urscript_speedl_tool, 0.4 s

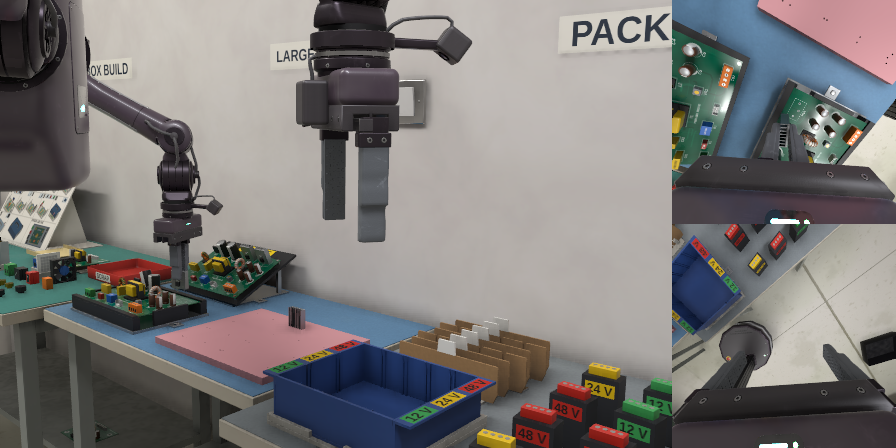R 13 87 597, 0 100 0, 24 0 -97, 110. L -330 336 1454, 0 100 0, -38 0 -92, 11. Base. Camera 409, 0 16 99, 100 0 0

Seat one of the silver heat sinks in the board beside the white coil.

speedl(in_tool([0.000, 0.000, 0.000, 0.00, 0.00, 0.00]), a=5) # right
rq_move(0) # right
speedl(in_tool([-0.064, -0.002, 0.016, 0.01, 0.00, 0.77]), a=5) # left
rq_move(238) # left
set_base([0.000, 0.000, 0.000])
